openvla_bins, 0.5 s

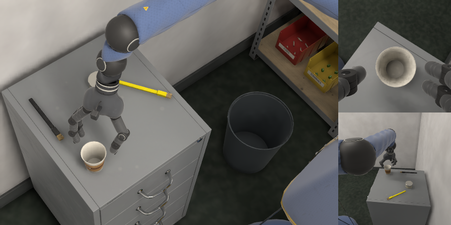R -201 78 1567, -22 79 58, -93 -34 12, 82, tips 0 -53 176, 15 52 178, -15 52 178. Camera 1540, 8 -50 -86

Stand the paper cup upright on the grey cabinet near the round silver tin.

120 160 160 128 128 128 122 128 131 128 128 124 128 128 124 128
